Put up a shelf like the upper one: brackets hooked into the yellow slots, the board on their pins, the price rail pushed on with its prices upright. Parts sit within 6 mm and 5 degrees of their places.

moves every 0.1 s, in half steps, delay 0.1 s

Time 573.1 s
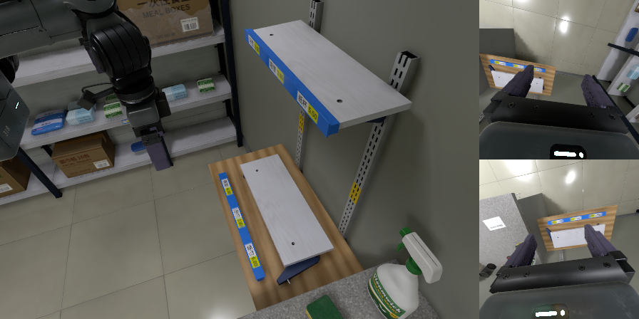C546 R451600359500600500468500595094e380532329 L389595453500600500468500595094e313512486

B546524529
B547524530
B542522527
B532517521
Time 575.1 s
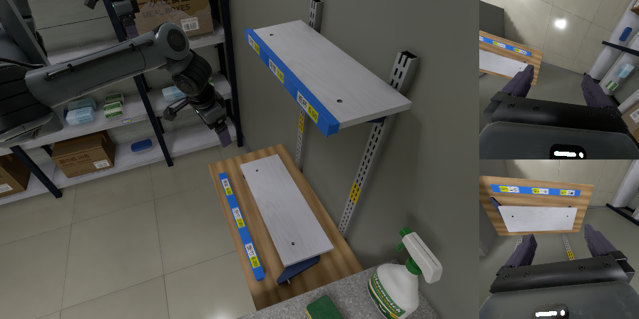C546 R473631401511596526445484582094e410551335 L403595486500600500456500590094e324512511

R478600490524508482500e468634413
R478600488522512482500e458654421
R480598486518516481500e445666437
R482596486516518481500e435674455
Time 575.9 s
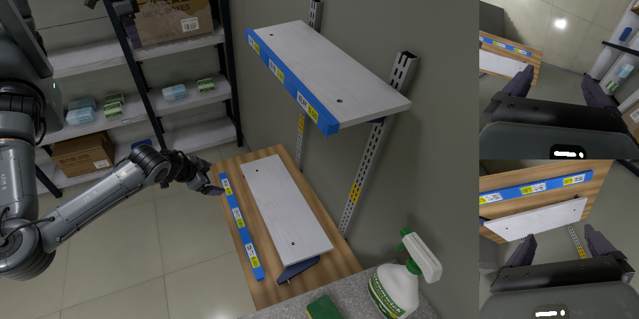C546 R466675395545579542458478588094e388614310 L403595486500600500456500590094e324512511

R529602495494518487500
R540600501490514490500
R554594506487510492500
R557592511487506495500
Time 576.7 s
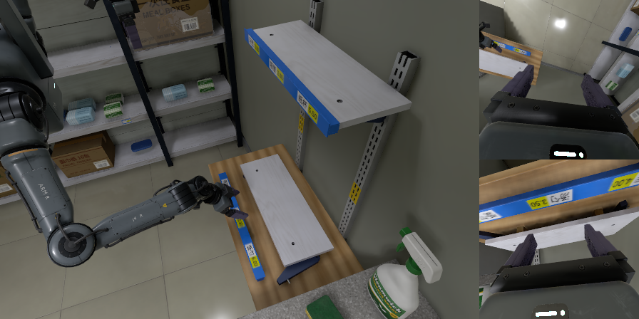C546 R486716399559578521470497595094e389646328 L403595486500600500456500590094e324512511

R520522502
R508506500
hold
hold
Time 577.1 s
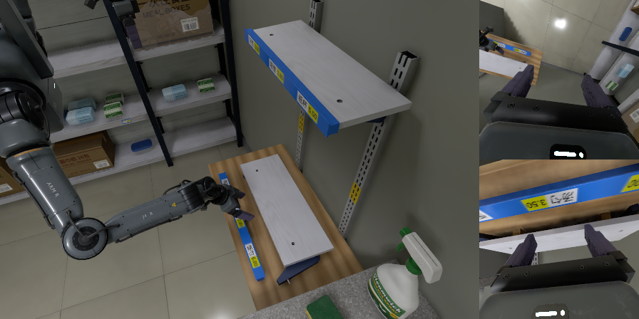C546 R489720400559579519470500595094e392650334 L403595486500600500456500590094e324512511

hold
hold
R500500498
R501500496
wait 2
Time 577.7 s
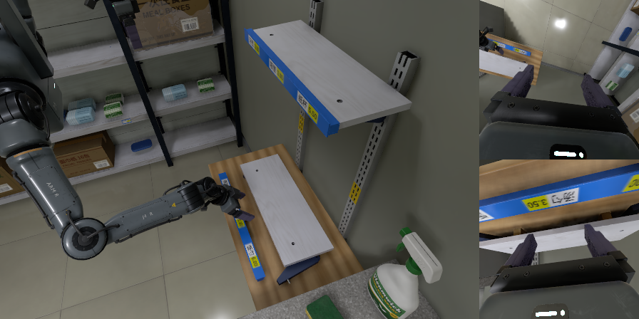C546 R489720399559579519470500595094e392650334 L403595486500600500456500590094e324512511

hold
R508524501
R515546505
R517548507500498500500
R515540505
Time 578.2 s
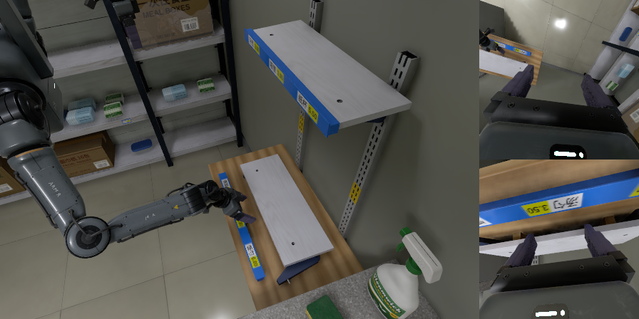C546 R491725399559579519470500595094e393652337 L403595486500600500456500590094e324512511

R516522503
R513506505
R515498505
R516496503
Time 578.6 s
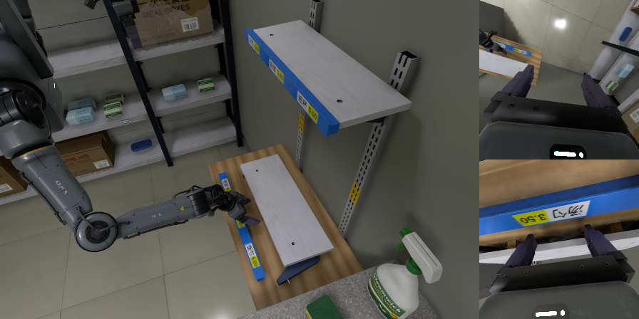C546 R494731401558579519469500595094e395654342 L403595486500600500456500590094e324512511

R515496505
R515498505
R517500507
R525498509
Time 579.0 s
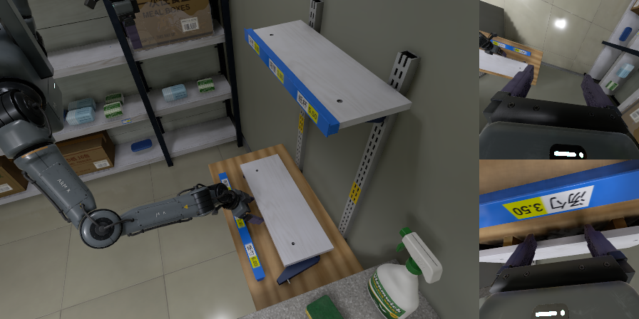C546 R498730401558579519469500595094e397654344 L403595486500600500456500590094e324512511

R535496511
R541494512
R540492514
R536494513
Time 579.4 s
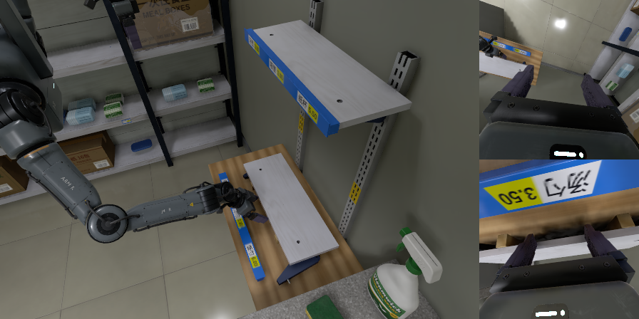C546 R503730403558579519469500595094e401654349 L403595486500600500456500590094e324512511

R536494513
R536496513
R527494509
hold
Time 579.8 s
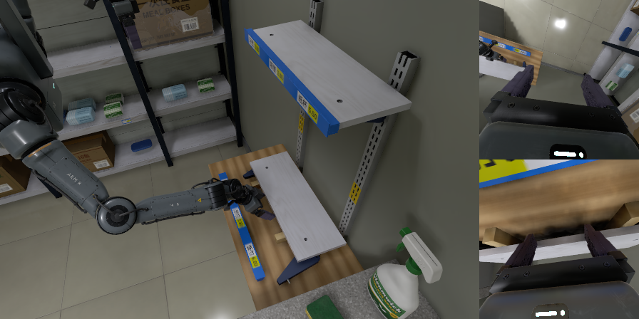C546 R509730405558579519469500595094e405654355 L403595486500600500456500590094e324512511

hold
hold
R489484496500500500460
R472466495
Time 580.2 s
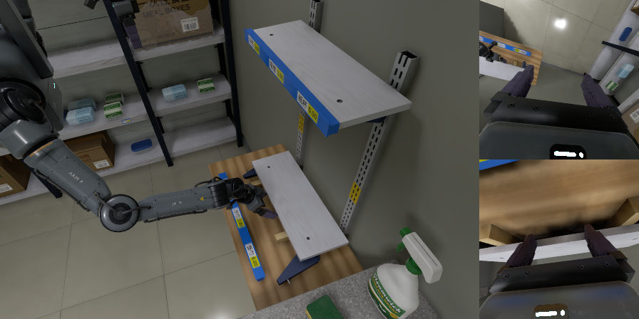C546 R511729406558579519469500595094e406654355 L403595486500600500456500590094e324512511

R458462508
R453466534e480500474
R458480563e490508500
R464494581500502500500e495518526
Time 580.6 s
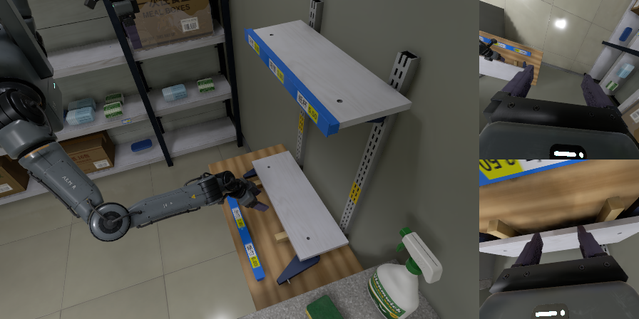C546 R503722409558579519469500595061e401654348 L403595486500600500456500590094e324512511

R467502591e499520538
R467502591
R467502589500500498500
R467502587
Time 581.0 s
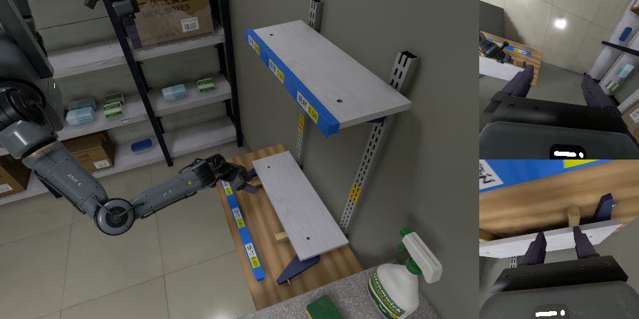C546 R495721428558579518470500595054e401658356 L403595486500600500456500590094e324512511

R468502586
R471500578
R478502561500502500500
R484500542
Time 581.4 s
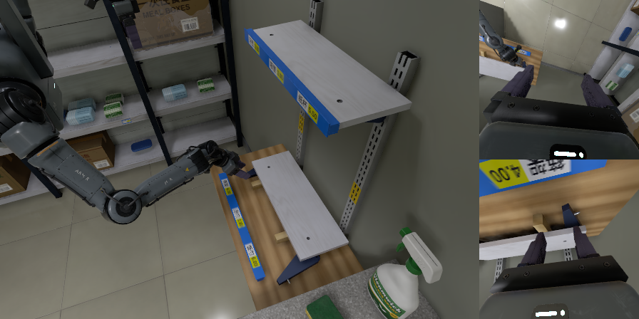C546 R488721447559579519470500595054e401661366 L403595486500600500456500590094e324512511

R492500519
hold
hold
R500500500
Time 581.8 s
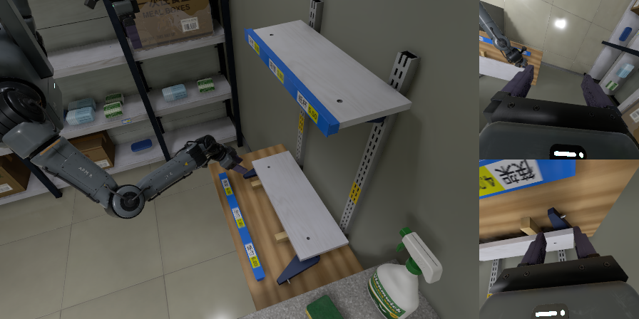C546 R486721452559579518471500596054e402662370 L403595486500600500456500590094e324512511

hold
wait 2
R500500502
hold
hold
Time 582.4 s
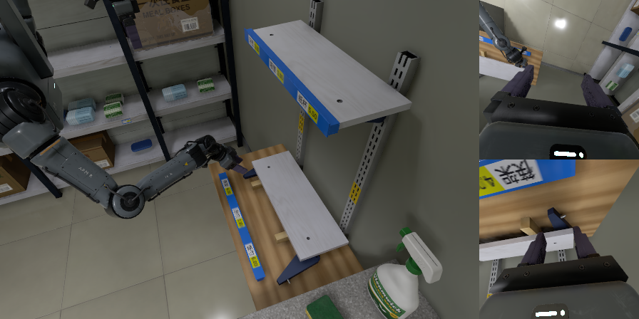C546 R486721452559579518471500596054e402662370 L403595486500600500456500590094e324512511

hold
R510518502
R519538506
R523548508
R523550506
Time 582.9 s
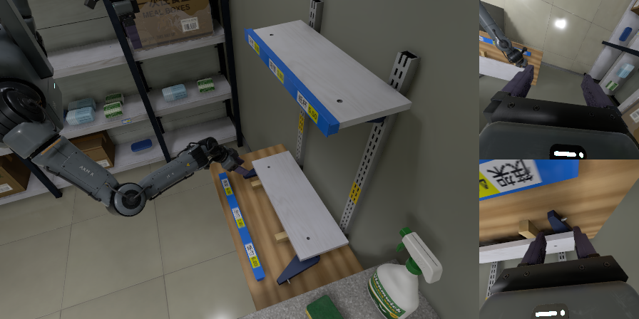C546 R488726453559579518471500596054e402662372 L403595486500600500456500590094e324512511

R519540506
R511528504
R506514503
hold
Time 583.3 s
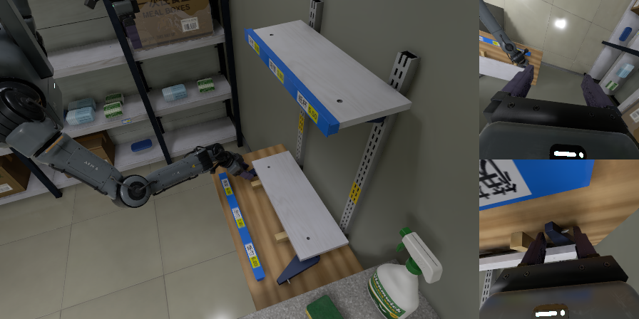C546 R492735454559579518471500596054e404662379 L403595486500600500456500590094e324512511

hold
R500500498500498500460
R500500500500498500460
R500500500500500500460
